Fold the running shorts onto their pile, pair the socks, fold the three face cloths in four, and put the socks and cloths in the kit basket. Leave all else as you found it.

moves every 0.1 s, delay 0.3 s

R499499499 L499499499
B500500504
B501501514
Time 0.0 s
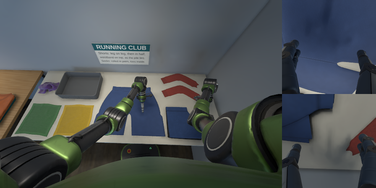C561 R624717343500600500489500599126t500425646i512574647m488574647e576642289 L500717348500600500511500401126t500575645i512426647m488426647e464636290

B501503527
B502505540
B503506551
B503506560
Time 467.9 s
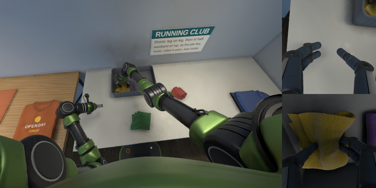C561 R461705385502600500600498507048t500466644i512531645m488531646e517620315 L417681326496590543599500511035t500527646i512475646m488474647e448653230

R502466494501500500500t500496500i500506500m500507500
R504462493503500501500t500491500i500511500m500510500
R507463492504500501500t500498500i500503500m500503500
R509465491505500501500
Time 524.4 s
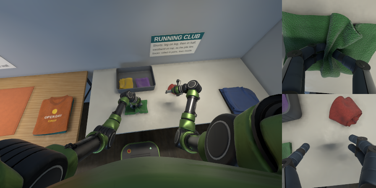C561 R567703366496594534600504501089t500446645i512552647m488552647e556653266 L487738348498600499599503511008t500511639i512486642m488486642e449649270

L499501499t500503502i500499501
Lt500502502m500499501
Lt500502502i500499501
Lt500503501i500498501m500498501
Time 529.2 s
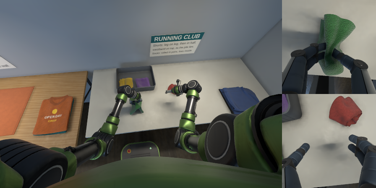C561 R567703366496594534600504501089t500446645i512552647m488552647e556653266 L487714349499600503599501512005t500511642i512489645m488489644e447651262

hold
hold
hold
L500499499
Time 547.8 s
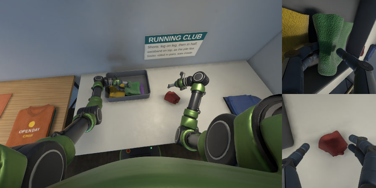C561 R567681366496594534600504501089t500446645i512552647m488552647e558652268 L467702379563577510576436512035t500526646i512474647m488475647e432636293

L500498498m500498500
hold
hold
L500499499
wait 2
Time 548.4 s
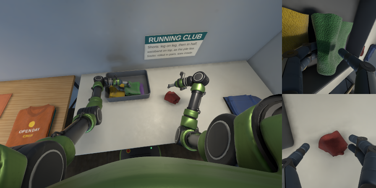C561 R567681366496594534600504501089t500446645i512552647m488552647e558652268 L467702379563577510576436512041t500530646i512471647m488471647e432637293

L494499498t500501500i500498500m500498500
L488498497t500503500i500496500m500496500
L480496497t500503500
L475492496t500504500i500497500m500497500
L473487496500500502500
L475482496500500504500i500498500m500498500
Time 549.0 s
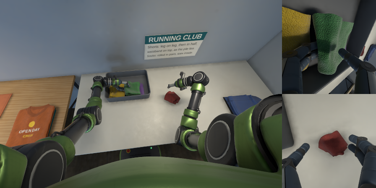C561 R567681366496594534600504501089t500446645i512552647m488552647e557652268 L466702379563577510576436512044t500531646i512470647m488470647e431637293

L478478496499500506500
L479477496499500506500t500502500i500498500m500498500
L479477495499500506500
L478478494500499505500t500502500i500498500m500498500
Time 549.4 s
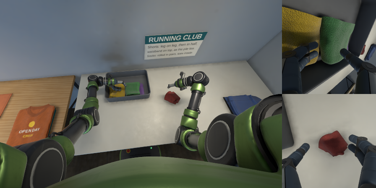C561 R567681366496594534600504501089t500446645i512552647m488552647e558652268 L457698378562578510577437512050t500534646i512467647m488467647e428637291

L478479491500499506500
L478479490501499506500t500501500i500498500m500498500
L479479487502500506500t500501500
L480480486502499505500t500502500i500498500
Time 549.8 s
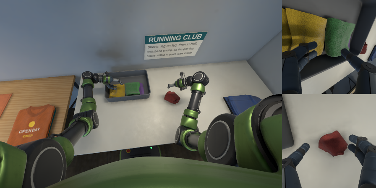C561 R567681366496594534600504501089t500446645i512552647m488552647e558652268 L449690377556582509581443513053t500536645i512466647m488465647e427639287

L480480484503499505500m500499500
L481482482503499505500m500499500
L482482481503499506500
L483483481503499505500i500499500m500499500
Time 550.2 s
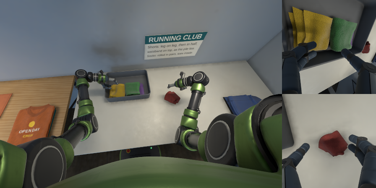C561 R567681366496594534600504501089t500446645i512552647m488552647e558652268 L442684374550586511585448513056t500537645i512464647m488464647e426642282

L484484482504499505500m500499500
L486486483503499504500
L489489485503499503500
L492492488502499503500
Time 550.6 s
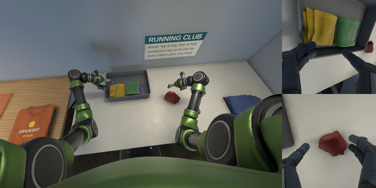C561 R567681366496594534600504501089t500446645i512552647m488552647e558652268 L434677367544589516588454512058t500538645i512463647m488463647e426645276

L495495493
hold
hold
hold
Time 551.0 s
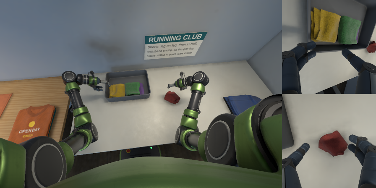C561 R567681366496594534600504501089t500446645i512552647m488552647e558652269 L430673362539590520590458512058t500538645i512463647m488463646e427647272

hold
R499499499 B500499500
R498499499 B500498500
R497500499 B500497500
R497500499 B499497500
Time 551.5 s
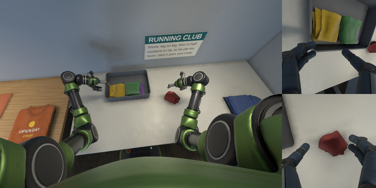C561 R567681366496594534600504501089t500446645i512552647m488552647e558652268 L429672362538590520590459512058t500538645i512463647m488463646e427647271

R496500499 B499496500
R494499499 B499495500
R493499499 B499494500
R492499499 B499493500
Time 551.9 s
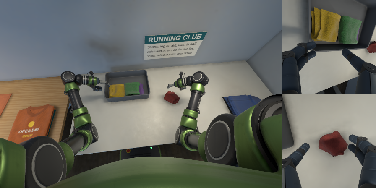C561 R566681366496594534600504501089t500446645i512552647m488552647e558652268 L429672362538590520590459512058t500538645i512463647m488463646e427647271

R491500499 B499493500
R490500500 B499492500
R489500500 B498491499
R488499500 B498490499
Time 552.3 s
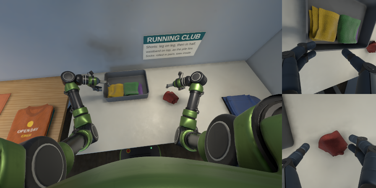C561 R563681366496594534600504501089t500446645i512552647m488552647e557652268 L429672362539590520590459512058t500538645i512463647m488463646e427647271

R488499500 B498490500
R487499500 B498489500
R486499500 B498488500
R485499500 B498488500
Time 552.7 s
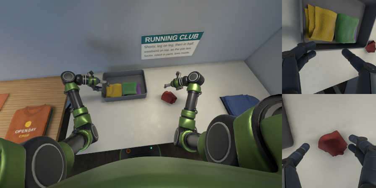C561 R559681366496594534600504501089t500446645i512552647m488552647e556652267 L429672362539590520590459512058t500538645i512463647m488463646e427647271

R485499500 B498488500
R484499500 B498487499
R483499500 B498486499
R483500500 B498485500
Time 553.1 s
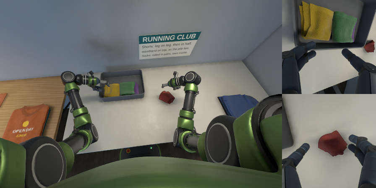C561 R554681367496594534600504500089t500446645i512552647m488552647e555653267 L429672362538590520590459512058t500538645i512463647m488463646e427647271

R482500500 B498485500
R482500500 B497485500
R481499500 B497485499
R480499499 B497484500
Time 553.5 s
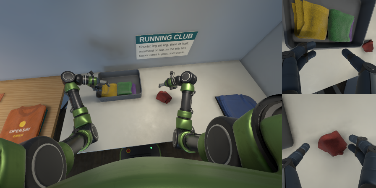C561 R549681367496594534600504500089t500446645i512552647m488552647e555653266 L429672362539590520590459512058t500538645i512463647m488463646e428647271

R480499500 B497484500
R480500500 B497483500
R480500500 B498483499
R480499500 B498483499
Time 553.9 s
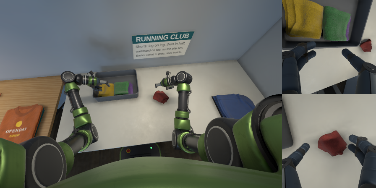C561 R541681367496594534600504501089t500446645i512552647m488552647e553653266 L429672362538590520590459512058t500538645i512463647m488463646e427647271

R479499501 B497483500
R479499501 B497483500
R479499500 B497483500
R479499500 B497483499
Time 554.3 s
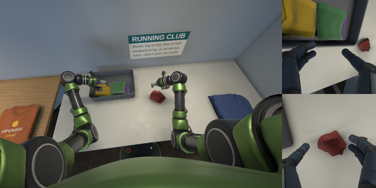C561 R534681368496594534600504501089t500446645i512552647m488552647e552653266 L429672362538590520590459512058t500538645i512463647m488463646e427647271

R479500500 B497483499
R479500500 B497483500
R479500500 B497483500
R480499500 B497484500
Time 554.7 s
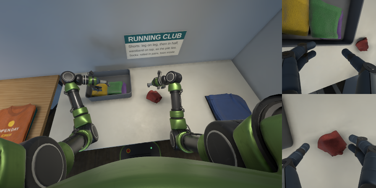C561 R526681368497594534600504500089t500446645i512552647m488552647e551653266 L429672362538590520590459512058t500538645i512463647m488463646e427647271

R480499500 B497484499
R480499500 B498484499
R480499500 B498484500
R481499501 B497484500
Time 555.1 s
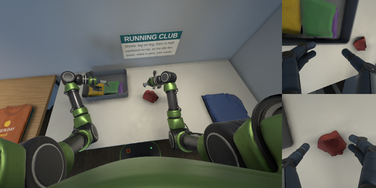C561 R519681369496594534600504501089t500446645i512552647m488552647e549653267 L429672362538590520590459512058t500538645i512463647m488463646e427647271

R482499501 B497485500
R482499499 B498486499
R483499499 B498486499
R482499500 B497486500
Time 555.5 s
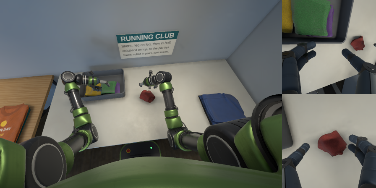C561 R512681369497594534600503500089t500446645i512552647m488552647e548652268 L429672362538590520590459512058t500538645i512463647m488463646e427647271

R484499501 B497486500
R484499500 B498487500
R486500500 B498488500
R486500500 B498489500
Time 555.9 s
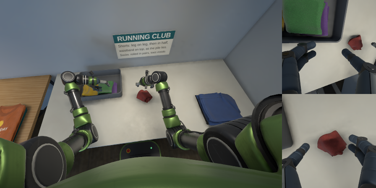C561 R505681370497594534600503500089t500446645i512552647m488552647e546652270 L429672362538590520590459512058t500538645i512463647m488463646e427647271

R486499499 B498489499
R487499499500499500500 B499490500
R489499499 B499491500
R490499500 B499491500
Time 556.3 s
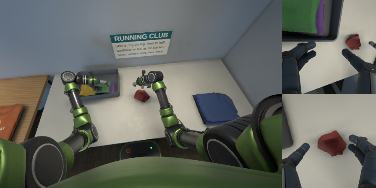C561 R500681370496594534600504501089t500446645i512552647m488552647e545651271 L429672362538590520590459512058t500538645i512463647m488463646e427647271

R490499500 B498492500
R491499500 B499493500
R492499499 B499494499
R493500499 B499494500
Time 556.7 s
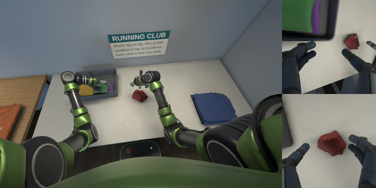C561 R495681370496594534600503501089t500446645i512552647m488552647e544651273 L429672362538590520590459512058t500538645i512463647m488463646e427647271

R495500500 B499495500
R496500499 B499496500
R496499499 B499497500
B500498500
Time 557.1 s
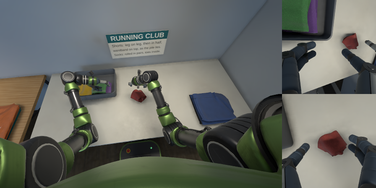C561 R492681370496594534600503501089t500446645i512552647m488552647e543651274 L429672362538590520590459512058t500538645i512463647m488463646e427647271

R498499499 B500498500
hold
hold
hold
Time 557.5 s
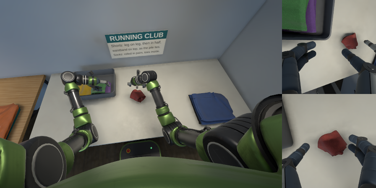C561 R490681371496594534600503501089t500446645i512552647m488552647e542651274 L429672362538590520590459512058t500538645i512463647m488463646e427647271

hold
R501502498499497500500t500498500i500503500m500503500
R502505497498494499500t500496500i500505500m500505500
R503509495497489498500t500495500i500505500m500505500
R504511494496486498500t500496500i500504500m500504500
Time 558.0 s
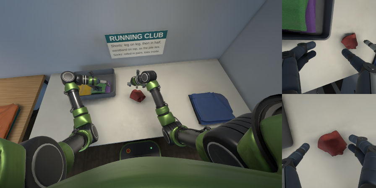C561 R490681371496594534600504501089t500446645i512552647m488552647e542651274 L429672362539590520590459512058t500538645i512463647m488463646e427647271

R504513493496485498500t500495500i500505500m500505500
R504513493496485498500t500495500i500505500m500505500
R504514492496484497500t500495500i500506499m500506499
R504513493495484497500t500496500i500505499m500505499
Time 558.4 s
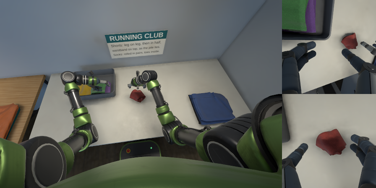C561 R491684369494595530599502513099t500441646i512557647m488557647e542650276 L429672362539590520590459512058t500538645i512463647m488463646e427647271

R504513493495484497500t500495500i500506500m500506500
R503513493495484498500i500504500m500504500
R504513493495484498500t500494500i500505500m500505500
R504513493496485498500m500504500
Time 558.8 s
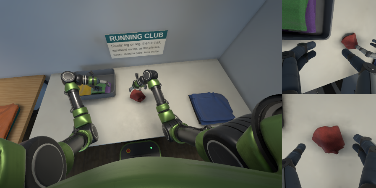C561 R492689367492597524595500532110t500436646i512563647m488563647e542649278 L429672362539590520590459512058t500538645i512463647m488463646e427647271

R503512494496486497500t500495500i500505500m500505500
R503511494496487498500i500504500
R502508495497490498500t500497500i500503500m500503500
R502506496498492499500
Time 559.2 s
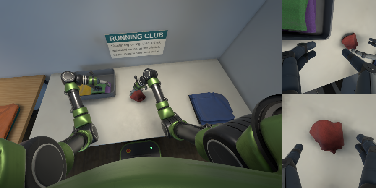C561 R493693365491598518588500548122t500430646i512569647m488569647e541648282 L429672362539590520590459512058t500538645i512463647m488463646e427647271

hold
hold
hold
R500504500
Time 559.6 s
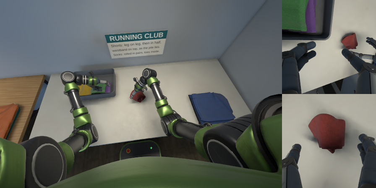C561 R494698363491599512579500561126t500425645i512574646m488574646e540647285 L429672362539590520590459512058t500538645i512463647m488463646e427647271

R499510500
R498517501
R498521502
R498523503
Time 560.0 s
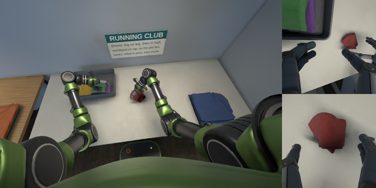C561 R494698363491599511578500562126t500425645i512574646m488574646e540647285 L429672362539590520590459512058t500538645i512463647m488463646e427647271

R498524503
R498522502
R498520501500500499500
R498515501
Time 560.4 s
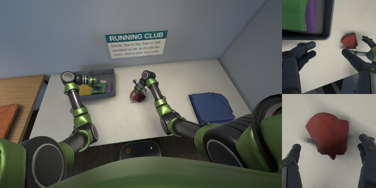C561 R493704363491599511578500562126t500425645i512574646m488574646e540646286 L429672362539590520590459512058t500538645i512463647m488463646e427647271

R499511501
R500506500
hold
hold
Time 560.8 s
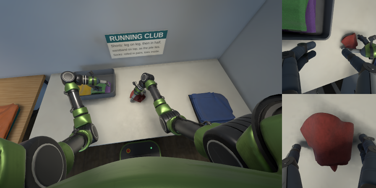C561 R492712364492599511578500562126t500425645i512574646m488574646e538645288 L429672362538590520590459512058t500538645i512463647m488463646e427647271

hold
hold
Rt500503501i500497501m500498501
Rt500507503i500494502m500494502
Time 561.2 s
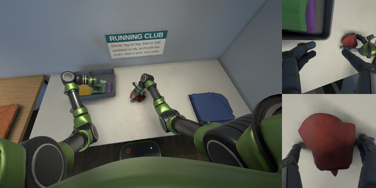C561 R492715365492599511578499562126t500425645i512574646m488574647e538645289 L429672362539590520590459512058t500538645i512463647m488463646e427647271

Rt500502500i500499500m500499500
Rt500504501i500497501m500497501
Rt500507502i500494502m500494502
Rt500499500i500500499m500500499
Rt500503501i500497501m500497501
Rt500496498i500503499m500504499
Rt500503501i500498501m500498501
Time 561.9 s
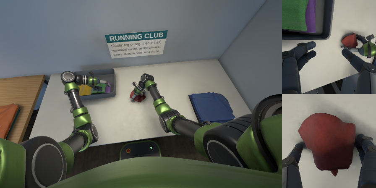C561 R492715365492599511578499562121t500431647i512569648m488570648e538645289 L429672362539590520590459512058t500538645i512463647m488463646e427647271

Rt500508502i500493502m500493502
Rt500512503i500491502m500491502
hold
Rt500491496i500507497m500506497
Rt500492497i500505498m500505498
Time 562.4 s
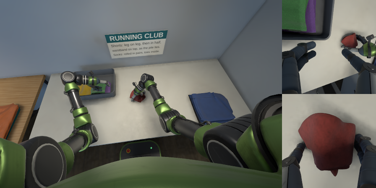C561 R492715365492599511578499562112t500436649i512565649m488565649e538645289 L429672362539590520590459512058t500538645i512463647m488463646e427647271

Rt500499499i500501499m500501499
Rt500495498i500505498m500504498
Rt500497499i500502499m500502499
Rt500501500i500499500m500499500
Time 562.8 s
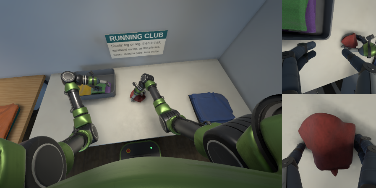C561 R492715365492599511578499562114t500434647i512565648m488566648e538645289 L429672362539590520590459512058t500538645i512463647m488463646e427647271

Rt500499499i500501499m500501499
Rt500503501i500498501m500497501
Rt500508501i500494501m500493501
Rt500499500i500499500m500500499
Rt500503500i500497500m500498500
Rt500496498i500502499m500502499
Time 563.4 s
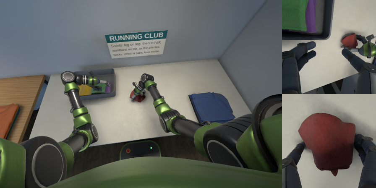C561 R492715365492599511578499562115t500434647i512566647m488566647e538645289 L429672362539590520590459512058t500538645i512463647m488463646e427647271

Rt500501499i500499500m500499500
Rt500499498i500499499
Rt500502500i500499500m500498500
Rt500508502i500494501m500494501
Rt500502500i500499500m500500499
Rt500506501i500496501m500497501
Rt500497499i500502499m500502499
Rt500503500i500497500m500496500
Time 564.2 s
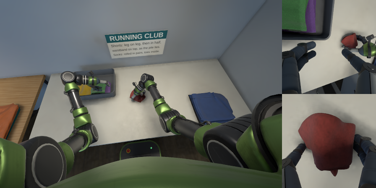C561 R492715365492599511578499562106t500438646i512562647m488562647e538645289 L429672362539590520590459512058t500538645i512463647m488463646e427647271

Rt500508501i500493501m500492501
Rt500513501i500490501m500489501
Rt500512500i500490500m500490500
Rt500509499i500492500m500492500
Rt500509498i500492499m500492499
Ri500493499m500493499
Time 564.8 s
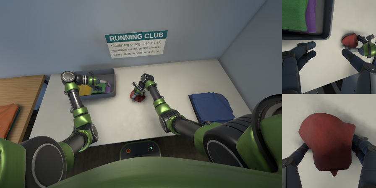C561 R492715365492599511578499562089t500448647i512554648m488554648e538645289 L429672362539590520590459512058t500538645i512463647m488463646e427647271

Rt500503499i500496499m500496499
Rt500495500i500502500m500502500
Rt500489500i500507500m500507500
Rt500489500i500508500m500508500
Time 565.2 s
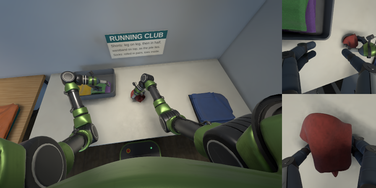C561 R492715365492599511578499562068t500459646i512544647m488544647e538645289 L429672362539590520590459512058t500538645i512463647m488463646e427647271

hold
hold
hold
Rt500499500
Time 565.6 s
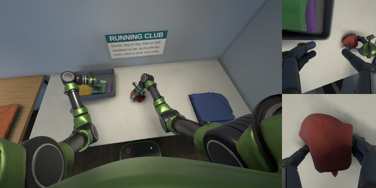C561 R492715365492599511578499562081t500451646i512549647m488549647e538645289 L429672362539590520590459512058t500538645i512463647m488463646e427647271

Rt500503500i500499500m500498500
Rt500508500i500495500m500494500
Rt500514500i500491500m500490500
Rt500514500i500489500m500489500
Rt500512499i500489499m500489499
Rt500508499i500491499m500491499
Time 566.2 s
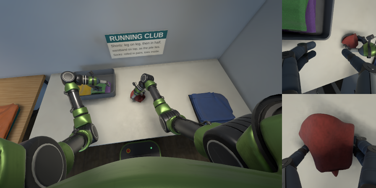C561 R492715365492599511578499562079t500452646i512549647m488548647e538645289 L429672362539590520590459512058t500538645i512463647m488463646e427647271

Rt500504499i500495499m500495499
Rt500497500i500501500m500501500
Rt500491501i500506501m500507501
Rt500489501i500507501m500508501
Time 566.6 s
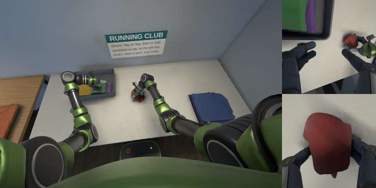C561 R492715365492599511578499562054t500466645i512537646m488536646e538645289 L429672362539590520590459512058t500538645i512463647m488463646e427647271

hold
hold
hold
hold
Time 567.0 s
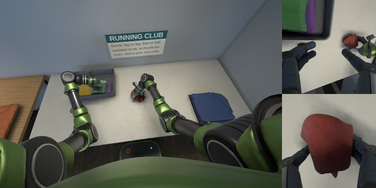C561 R492715365492599511578499562068t500457646i512542647m488542647e538645289 L429672362539590520590459512058t500538645i512463647m488463646e427647271

Rt500503500i500498500m500498500
Rt500508499i500494499m500494499
Rt500513498i500490499m500490499
Rt500514498i500489499m500489499
Rt500511499i500490499m500490499
Rm500492500
